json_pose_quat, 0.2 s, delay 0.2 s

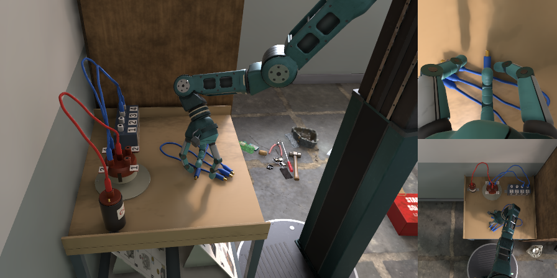R 440 -75 15, 12 25 -96, 54 -83 -15, 42, tips 0 -52 153, 20 12 152, 12 -7 130. Base. Camera 659 632 705, -26 -74 -62, -96 29 5
{"arm": {"position": [0.440, -0.075, 0.015], "rotation": [0.105, -0.952, -0.272, -0.092], "gripper": 0.042, "thumb": [0.000, -0.052, 0.153], "index": [0.020, 0.012, 0.152], "middle": [0.012, -0.007, 0.130]}, "base": [0.000, 0.000, 0.000]}

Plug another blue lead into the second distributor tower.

{"arm": {"position": [0.441, -0.075, 0.014], "rotation": [0.105, -0.953, -0.267, -0.093], "gripper": 0.035, "thumb": [0.000, -0.034, 0.152], "index": [0.021, 0.011, 0.152], "middle": [0.011, -0.007, 0.130]}}
